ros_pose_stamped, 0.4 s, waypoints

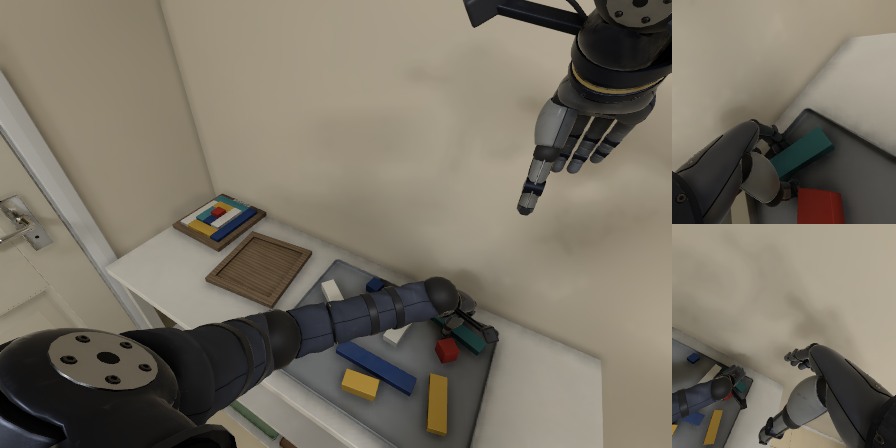R 505 55 1303, 0 0 -100, 100 0 0, 96, tips 15 -12 123, 21 106 124, 4 106 125, -13 107 122, -28 104 102. L 632 87 819, 2 0 -100, -98 21 -2, 46, tips 15 -16 124, 24 -78 125, 6 -78 125, -10 -40 66, -21 -39 60. Base. Camera 117 52 1492, 62 47 -63, 60 -80 0
right_pose: {position: {x: 0.5047, y: 0.0547, z: 1.3028}, orientation: {x: 0.707, y: 0.707, z: 0.000, w: 0.000}}
right_gripper: {position: 0.0960}
right_thumb: {thumb_x: 0.0149, thumb_y: -0.0120, thumb_z: 0.1231}
right_index: {index_x: 0.0211, index_y: 0.1056, index_z: 0.1242}
right_middle: {middle_x: 0.0039, middle_y: 0.1063, middle_z: 0.1253}
right_ring: {ring_x: -0.0125, ring_y: 0.1067, ring_z: 0.1216}
right_little: {little_x: -0.0282, little_y: 0.1044, little_z: 0.1022}
left_pose: {position: {x: 0.6320, y: 0.0869, z: 0.8186}, orientation: {x: -0.628, y: 0.778, z: -0.006, w: 0.007}}
left_gripper: {position: 0.0464}
left_thumb: {thumb_x: 0.0147, thumb_y: -0.0164, thumb_z: 0.1239}
left_index: {index_x: 0.0237, index_y: -0.0776, index_z: 0.1252}
left_middle: {middle_x: 0.0058, middle_y: -0.0780, middle_z: 0.1249}
left_ring: {ring_x: -0.0097, ring_y: -0.0405, ring_z: 0.0661}
left_little: {little_x: -0.0214, little_y: -0.0392, little_z: 0.0596}
base: {forward: 0.0000, left: 0.0000, turn_left: 0.000}

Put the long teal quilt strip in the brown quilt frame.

right_pose: {position: {x: 0.5059, y: 0.0549, z: 1.3028}, orientation: {x: 0.707, y: 0.707, z: 0.000, w: 0.000}}
left_pose: {position: {x: 0.6320, y: 0.0869, z: 0.8226}, orientation: {x: -0.629, y: 0.778, z: -0.005, w: 0.006}}
left_gripper: {position: 0.0354}
left_thumb: {thumb_x: 0.0158, thumb_y: -0.0256, thumb_z: 0.1239}
left_index: {index_x: 0.0237, index_y: -0.0732, index_z: 0.1252}
left_middle: {middle_x: 0.0058, middle_y: -0.0747, middle_z: 0.1249}
left_ring: {ring_x: -0.0097, ring_y: -0.0405, ring_z: 0.0631}
left_little: {little_x: -0.0214, little_y: -0.0392, little_z: 0.0566}
